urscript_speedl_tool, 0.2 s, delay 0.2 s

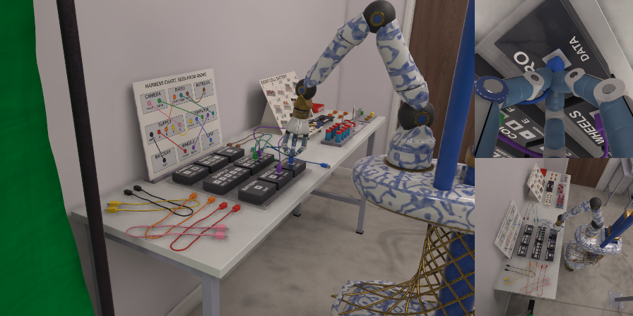R 211 494 1399, -13 99 8, -15 6 -99, 0, tips 0 -8 146, 3 2 143, -8 6 145. Base. Camera 1375, 0 34 94, 100 0 0

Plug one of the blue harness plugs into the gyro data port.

speedl(in_tool([-0.001, 0.002, -0.006, 0.00, 0.00, 0.00]), a=5)
rq_move(255)
set_thumb([0.000, 0.001, -0.001])
set_index([0.000, 0.001, -0.002])
set_middle([0.000, -0.001, -0.001])
set_base([0.000, 0.000, 0.00])
